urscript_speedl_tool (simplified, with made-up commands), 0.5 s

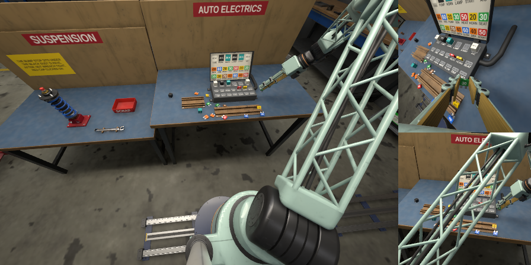R 476 607 833, -53 82 19, 80 42 44, 28. Base. Camera 1585, 0 82 57, 100 0 0

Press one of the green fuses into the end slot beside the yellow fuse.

speedl(in_tool([0.042, -0.024, 0.013, 0.24, 0.87, -0.03]), a=5)
rq_move(228)
set_base([0.000, 0.000, 0.000])
